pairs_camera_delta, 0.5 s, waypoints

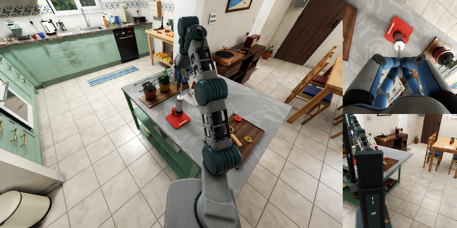R 63 -206 682, -2 59 81, -42 -74 53, 4, tips 0 -11 157, 11 0 157, 0 13 157, -13 0 157. Base. Camera 754, 0 -68 -74

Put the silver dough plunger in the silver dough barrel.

position x=-2 y=+14 z=+29 rotation rx=-3.4 ry=+0.5 rz=-0.5 grip=-4 thumb thumb_x=+0 thumb_y=+9 thumb_z=-4 index index_x=-14 index_y=+0 index_z=-8 middle middle_x=-1 middle_y=-15 middle_z=-8 ring ring_x=+15 ring_y=+0 ring_z=-9
